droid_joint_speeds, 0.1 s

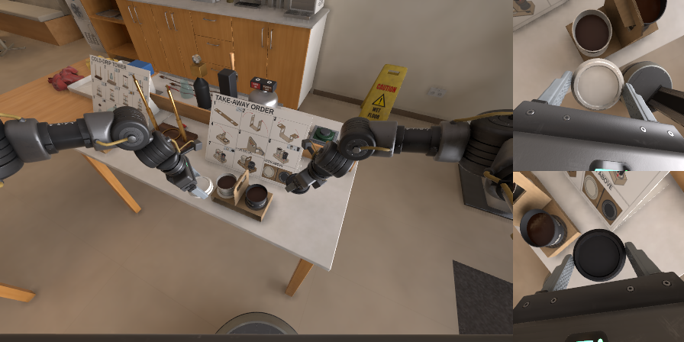R joints 83 31 -105 101 -50 -22 -65, 572 -145 145, 34 26 -90, 62 -79 1, 84. L joints 84 39 -101 100 -55 -6 -96, 548 190 161, 16 -33 -93, -90 -43 0, 84. Torso joints 842. Base. Head 0 50. Camera 128 0 734, 64 0 -77, 0 -100 0

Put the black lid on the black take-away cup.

[-0.04, -0.43, 0.04, 0.26, -0.35, -0.37, 0.80, 0.26, 0.03, -0.25, -0.10, -0.70, 0.03, 0.54, -0.88, 0.26, 0.000, 0.000, 0.000, 0.00, 0.00, 0.00]
